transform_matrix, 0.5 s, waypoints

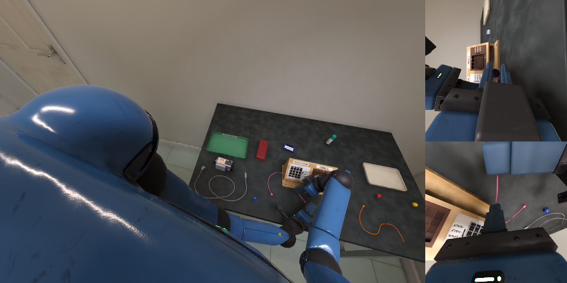R 564 -99 64, -4 30 -95, -98 18 10, 0. L 531 -180 48, 93 -23 -28, -28 4 -96, 18. Base. Camera 86 47 855, 44 37 -81, 65 -76 0
right matrix: -0.197 -0.979 -0.044 0.564 -0.938 0.176 0.298 -0.099 -0.284 0.100 -0.954 0.064; gripper: 0.000
left matrix: -0.227 -0.275 0.934 0.531 -0.974 0.039 -0.225 -0.180 0.025 -0.961 -0.277 0.048; gripper: 0.018
base: 0.000 0.000 0.000

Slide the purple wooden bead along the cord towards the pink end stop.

right matrix: -0.197 -0.979 -0.044 0.562 -0.938 0.176 0.298 -0.108 -0.284 0.100 -0.954 0.064
left gripper: 0.000
